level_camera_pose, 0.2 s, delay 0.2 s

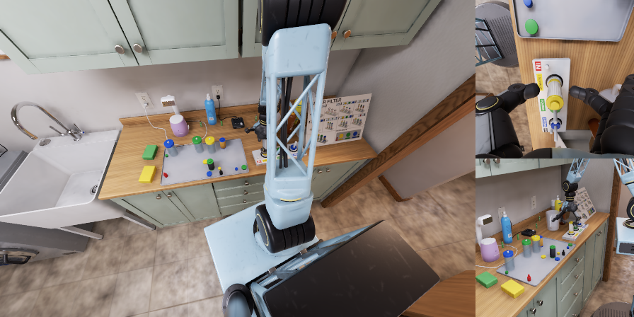R 136 707 602, 0 100 1, -16 -1 99, 52, tips 0 -39 161, 30 125 157, 0 37 163, -30 122 159. Camera 1733, 0 81 58, 100 0 0
R534677400500600501484499599052t500500500i500500500m500500500r500500500

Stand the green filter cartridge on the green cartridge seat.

R508674395500600501510499599052r500503497
